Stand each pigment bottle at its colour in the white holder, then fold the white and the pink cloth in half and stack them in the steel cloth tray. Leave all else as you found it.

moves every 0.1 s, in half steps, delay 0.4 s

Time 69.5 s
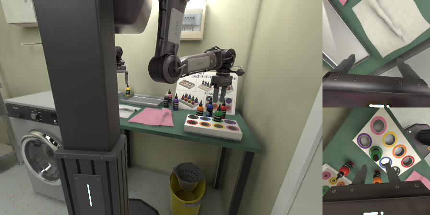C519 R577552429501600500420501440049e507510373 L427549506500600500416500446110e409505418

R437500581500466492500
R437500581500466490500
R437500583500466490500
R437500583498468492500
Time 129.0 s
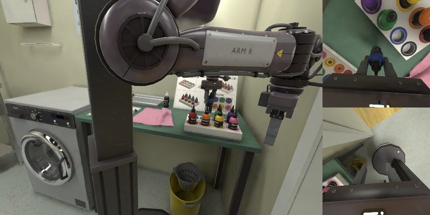C519 R577551334500600500436500423049e494498299 L571561446500600500409500458036e487511414

L489500478
hold
L498498499
hold
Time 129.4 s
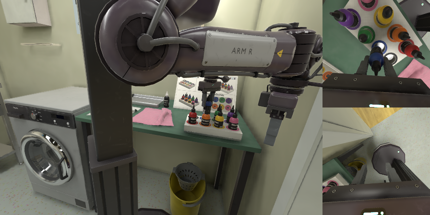C519 R577551334500600500436500423049e495498299 L565560432500600500409500458036e477511412

L498500499
L498510499
L497520501
L496528500
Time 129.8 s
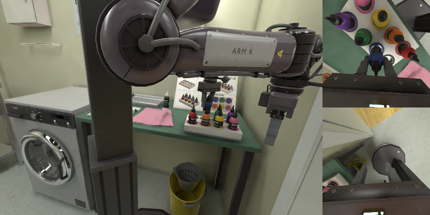C519 R578551334500600500436500423049e495498299 L564560431500600500409500458036e476511412

L498530499
L498532499
L498530499500500500513
L498518499
